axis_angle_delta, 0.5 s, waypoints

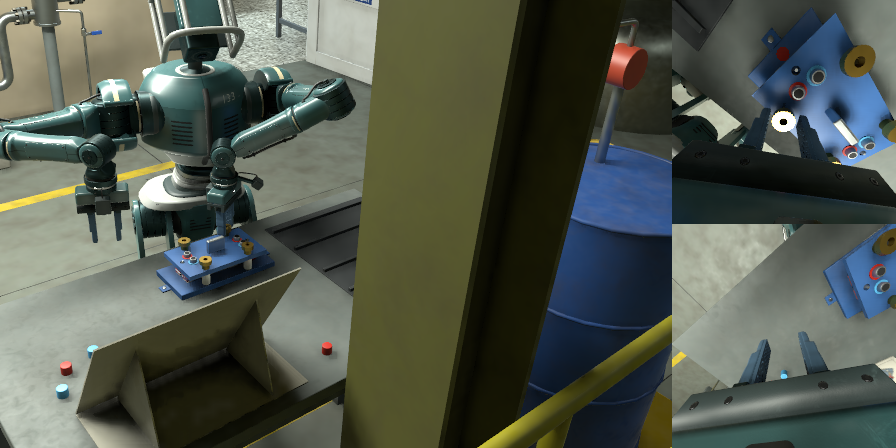R 358 -298 168, 1 -1 -100, 12 99 -1, 40. L 263 6 83, 0 0 -100, 77 -64 0, 38. Base. Camera 1831 -435 1041, -78 38 -50, 40 91 6

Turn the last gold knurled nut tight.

right position: 0.0 0.0 0.0; gripper: 4.1
left position: -0.1 0.0 0.0; rotation: 0.00 0.00 -1.00 49.8; gripper: 2.6
base: 0.0 0.0 0.0
